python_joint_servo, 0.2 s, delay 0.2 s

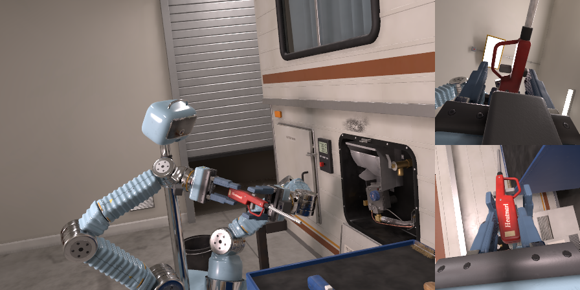R joints -58 -34 -7 116 -66 57 -53, 384 -211 1009, 95 13 -28, -26 -19 -95, 34. L joints 1 49 62 79 54 45 1, 442 -219 990, -28 -92 26, 24 19 95, 62. Torso joints 236. Camera 1019 -1194 1320, -56 82 -14, 83 55 -11
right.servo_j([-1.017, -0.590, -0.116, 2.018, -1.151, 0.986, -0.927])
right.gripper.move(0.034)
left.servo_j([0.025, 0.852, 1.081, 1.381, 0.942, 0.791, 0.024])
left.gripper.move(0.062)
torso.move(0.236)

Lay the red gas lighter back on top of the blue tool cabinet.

right.servo_j([-1.018, -0.591, -0.113, 2.016, -1.148, 0.990, -0.928])
right.gripper.move(0.024)
left.servo_j([0.072, 0.841, 1.090, 1.406, 0.946, 0.814, 0.018])
